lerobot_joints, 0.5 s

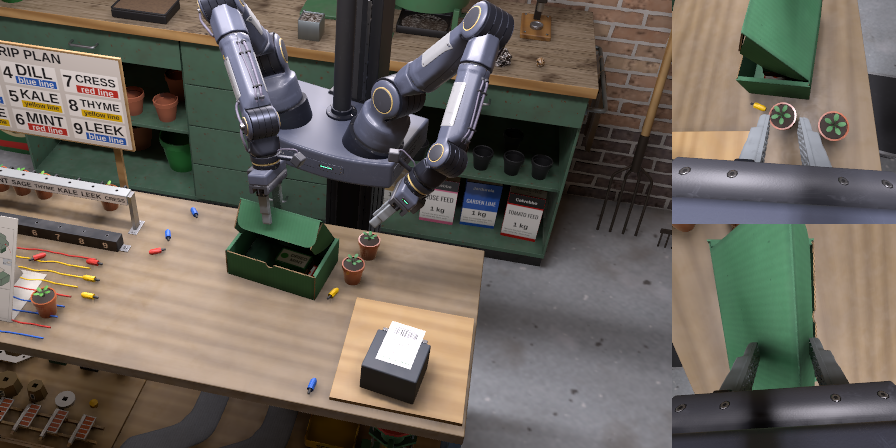R joints -27 48 8 91 -27 41 -46, 485 79 990, 16 21 -96, 98 11 19, 53. L joints 69 20 40 112 12 47 -125, 399 310 1008, 28 -56 -78, -96 -19 -21, 30. Torso joints 577. Base. Camera 1687 819 2160, -69 -33 -65, -46 89 4
{"right_j1.pos": -26.7, "right_j2.pos": 48.1, "right_j3.pos": 8.2, "right_j4.pos": 90.5, "right_j5.pos": -27.3, "right_j6.pos": 40.7, "right_j7.pos": -46.3, "right_grip.pos": 49, "left_j1.pos": 68.8, "left_j2.pos": 20.0, "left_j3.pos": 39.7, "left_j4.pos": 111.8, "left_j5.pos": 12.2, "left_j6.pos": 46.9, "left_j7.pos": -125.2, "left_grip.pos": 27, "t1.pos": 576.6, "forward.pos": 0.0, "left.pos": 0.0, "turn_left.pos": 0.0}

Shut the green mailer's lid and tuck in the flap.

{"right_j1.pos": -19.5, "right_j2.pos": 62.1, "right_j3.pos": 12.3, "right_j4.pos": 73.1, "right_j5.pos": -21.3, "right_j6.pos": 54.2, "right_j7.pos": -55.4, "right_grip.pos": 69, "left_j1.pos": 70.6, "left_j2.pos": 13.3, "left_j3.pos": 39.7, "left_j4.pos": 116.2, "left_j5.pos": 12.4, "left_j6.pos": 27.9, "left_j7.pos": -129.1, "left_grip.pos": 27, "t1.pos": 576.2, "forward.pos": -0.1, "left.pos": 0.1, "turn_left.pos": 0.0}
